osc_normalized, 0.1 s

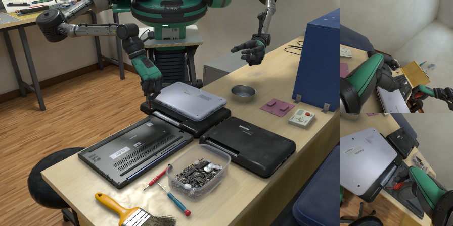R 433 -118 100, -5 -16 -99, 67 72 -15, 9, tips 16 33 124, 24 58 125, 6 56 125, -10 43 56, -22 42 51. L 363 211 207, 37 -93 -2, -93 -36 -3, 42, tips 15 -18 124, 23 -75 126, 6 -75 125, -10 -40 66, -21 -39 60. Base. Camera 1373 -137 584, -85 8 -51, 11 99 -2

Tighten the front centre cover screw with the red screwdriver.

[0.007, -0.001, -0.004, -0.004, -0.002, 0.315, 0.99, 0.000, 0.000, 0.000, 0.000, 0.000, 0.000, 0.000, 0.000, 0.000, 0.000, 0.000, 0.000, 0.000, 0.000, 0.000, 0.000, 0.000, 0.000, 0.000, 0.000, 0.000, 0.12, 0.000, 0.000, 0.000, 0.000, 0.000, 0.000, 0.000, 0.000, 0.000, 0.000, 0.000, 0.000, 0.000, 0.000, 0.000, 0.000, 0.000, 0.000]
